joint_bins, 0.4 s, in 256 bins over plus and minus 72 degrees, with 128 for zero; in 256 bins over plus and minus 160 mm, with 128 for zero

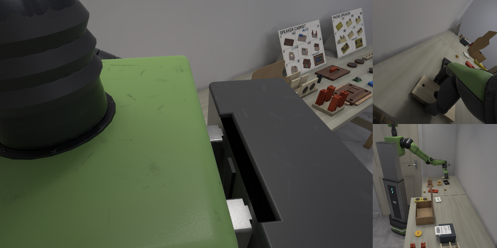R joints 28 35 43 -99 124, 382 -561 14, -1 -1 -100, -85 -52 1, 54, tips 15 9 124, 21 79 125, 4 79 125, -13 78 122. Torso joints 836. Base. Camera -18 118 686, -7 -78 -62, -99 10 -2

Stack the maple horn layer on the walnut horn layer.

128 128 129 128 128 106 127 125 129 128 130 129 128 129 128 128 128 128 156 128 128 128
